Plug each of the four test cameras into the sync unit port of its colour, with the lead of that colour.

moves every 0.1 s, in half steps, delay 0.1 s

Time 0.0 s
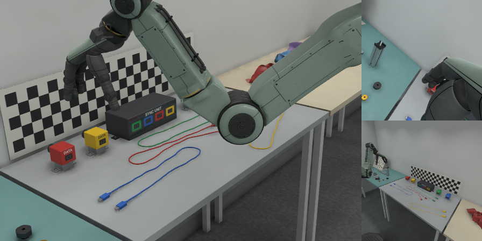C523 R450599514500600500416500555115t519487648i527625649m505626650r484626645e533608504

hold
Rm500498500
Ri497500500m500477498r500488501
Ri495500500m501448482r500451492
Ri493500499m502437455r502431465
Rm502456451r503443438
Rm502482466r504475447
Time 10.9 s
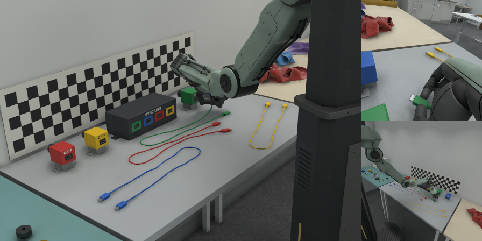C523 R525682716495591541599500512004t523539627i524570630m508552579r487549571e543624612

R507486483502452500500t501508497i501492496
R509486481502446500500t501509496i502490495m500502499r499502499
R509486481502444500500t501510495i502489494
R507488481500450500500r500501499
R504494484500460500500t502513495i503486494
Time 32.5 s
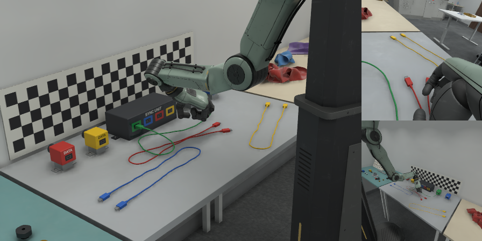C523 R511675665500593536600501499017t522531628i523582630m508553589r487548579e544606586

R558510519498524498500
R527504508500512498500
R506502501
hold
hold
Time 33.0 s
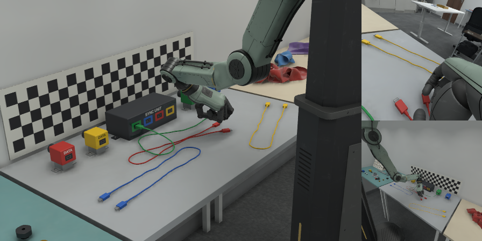C523 R525678669507594534597500478017t522531628i523582630m508553589r487548579e546605591

R504512515500498500500t500499500i500501500
R507528531498496500500
R508540538498494500500
R508544538500494500500
R506536525
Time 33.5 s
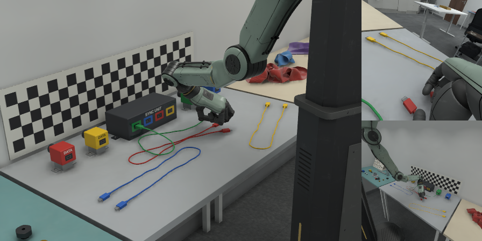C523 R526684674507594533598500480018t522530628i523583630m508553589r487548579e544602597

R502524512
R501512504
hold
Rt500499501r500500501
hold
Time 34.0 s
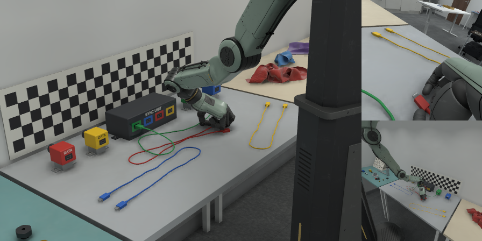C523 R527689678506594533598500482018t522531628i523583630m508553589r487548579e541599602

Rt500501501i500499501
R500504498t500504501i500496501
Ri500495500
R500504498t500504500i500495500
Ri501495500
Ri501495500
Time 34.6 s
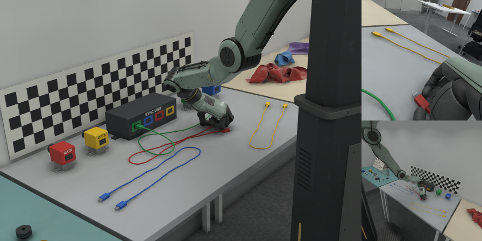C523 R527689678506594534598500482012t523534628i523577630m508553589r487548580e541599601

Rt500502500i501495500
Rt499503500i500495500
Rt500501500i500498499r500500499
Rt500506497i501494496m500500497r500500497
Rt501511495i502489494m500499496r500500496
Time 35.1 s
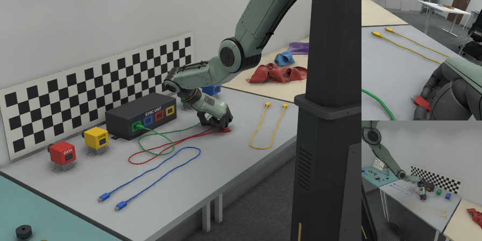C523 R527689678506594533598500482007t523536628i524572630m508553589r487548580e541599602

Rt501512495i502489494m500500496
R500498500t502513495i502488494m500500496r500500496
R500478500500498500500m500500496
R496458497500494500500t502509497i502491497m500500496r500500497
R482458485502478500500t501507498i501493497m500500496r500501497
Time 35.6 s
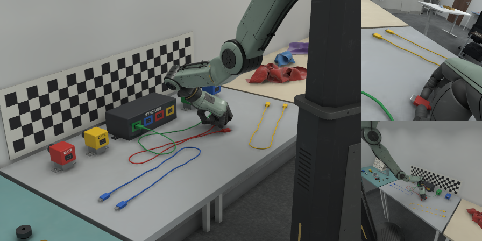C523 R527686678506594533599500483004t522538628i524570630m508552582r486549574e542600600

R466466472502462500500t502509497i502491496m500500496r500501497
R457470465500454500500t502511496i502490495m500500497r500501497
R451476464500444500500t502513495i502488494m500501497r500501497
R449484462500438500500t502513494i502488493
R447488461502434500500r500501498
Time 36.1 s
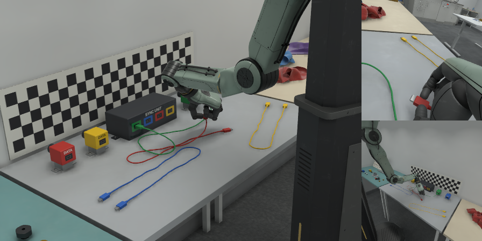C523 R516678670492594532597500524004t522539628i524570630m508553577r486550569e551609584

R447492461502436500500t503515494i503486493m500501499r500501499
R451496466500444500500r500501499
R453500476500452502500
R457506489500464502500
R466510497500474502500
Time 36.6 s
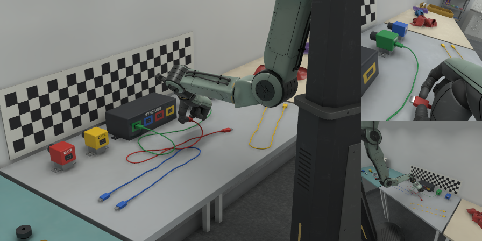C523 R501677661477594524571500570004t521540628i527570631m508554575r486552567e562613571

R475508502502482502500t503511495i500488493
R487508504500490502500t503510496i499489494
R493504505500494500500t503506498i499493497
R497502504
hold
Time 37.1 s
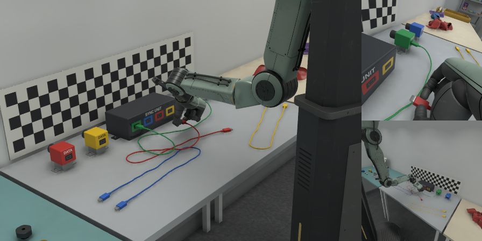C523 R496679662474594521562500578005t523539629i524570631m508554575r486552567e562613571

hold
hold
R484500512498496502500
R468500525496490501500
R460500534494488499500t502508497i502492496
R458500538494488499500t502509496i502491495
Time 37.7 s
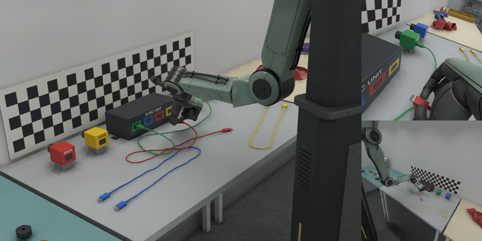C523 R493679665472594519559501581005t523539629i524570631m508554575r486552567e559612573

R458500534496490501500t502511495i502490494
R463500531498494502500t502512495i502488494
R472498524t502514494i502487493
R477498517t503515493i503486492
R484500512t503513494i502487493
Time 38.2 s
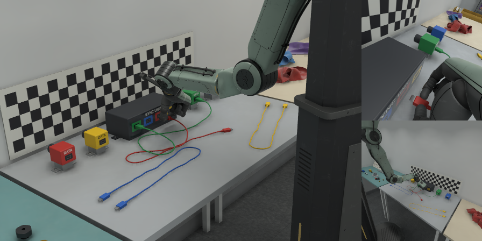C523 R482679673471595513553504585004t523539628i525570631m508554575r486552567e550608582

R491498509t502508496i500491495
R495500505t502506498i499493496
R495500503
R495498503
R493498505t502508497
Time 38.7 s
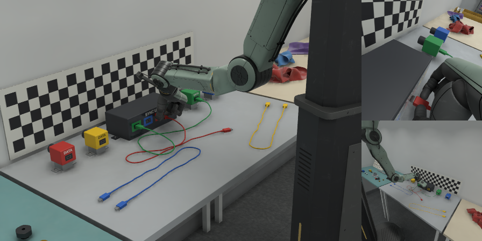C523 R479679676471595513553504584005t523538629i524570631m508554575r486552567e547607585

Rt502510496i501491495
Rt502511496i502490495
Rt502512495i502488494
Rt502513494i502487493
Rt502515493i503486491
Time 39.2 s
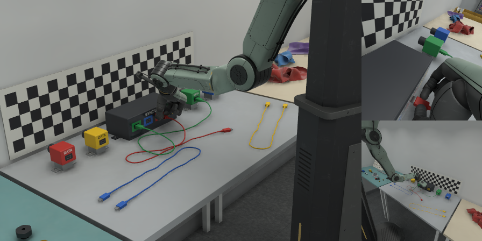C523 R479679676471595513553504584004t523539628i524570631m508554575r486552567e546607585

hold
hold
R496500501500506500500i503486492
R496500501500512500500t503521489i504480487m500500501r500500501
R496498499500514500500t504526485i505476483
R494498499500514500500t504527485i505474482
